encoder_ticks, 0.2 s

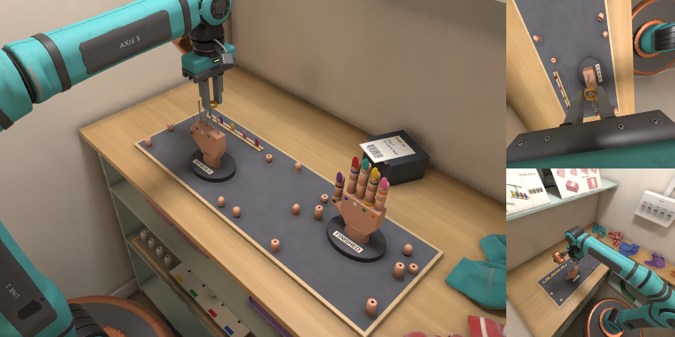R joints -20 -11 99 0 92 -87, 512 166 1073, -1 -1 -100, -96 -29 1, 23. Camera 225 -632 1604, 33 68 -66, 90 -44 0
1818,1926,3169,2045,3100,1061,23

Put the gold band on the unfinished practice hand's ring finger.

1804,1929,3170,2046,3093,1068,0
